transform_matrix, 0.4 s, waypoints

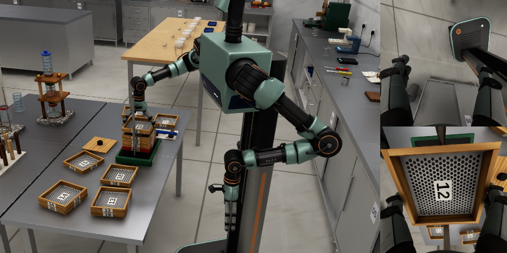R 340 -493 182, 0 0 -100, 90 -43 0, 126, tips 0 -83 140, 12 82 142, -12 82 142. L 123 280 163, 0 0 -100, -27 -96 0, 126, tips 0 75 145, 12 -74 147, -12 -74 147. Base. Camera 605 1276 1085, -27 -85 -45, -96 28 4
right matrix: 0.426 0.905 -0.002 0.340 0.905 -0.426 -0.001 -0.493 -0.002 -0.002 -1.000 0.182; gripper: 0.126; thumb: 0.000 -0.083 0.140; index: 0.012 0.082 0.142; middle: -0.012 0.082 0.142
left matrix: 0.962 -0.272 0.000 0.123 -0.272 -0.962 0.003 0.280 -0.001 -0.003 -1.000 0.163; gripper: 0.126; thumb: 0.000 0.075 0.145; index: 0.012 -0.074 0.147; middle: -0.012 -0.074 0.147
base: 0.000 0.000 0.000

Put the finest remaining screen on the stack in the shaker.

right matrix: 0.426 0.905 -0.003 0.341 0.905 -0.426 -0.001 -0.494 -0.002 -0.002 -1.000 0.171; thumb: 0.000 -0.052 0.150; index: 0.012 0.059 0.150; middle: -0.012 0.053 0.150
left matrix: 0.962 -0.272 -0.001 0.123 -0.272 -0.962 0.004 0.280 -0.002 -0.003 -1.000 0.163
